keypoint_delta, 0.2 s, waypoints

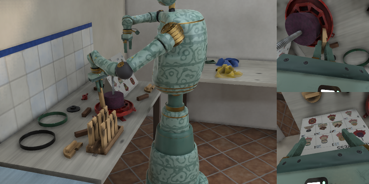R -88 493 2230, 0 100 0, -26 0 -97, 110. L -248 628 1734, 7 99 15, -79 15 -60, 10. Base. Camera 821, -1 35 94, 100 2 0

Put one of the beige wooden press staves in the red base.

R500500500 L512501520497499488481506476 B500500500
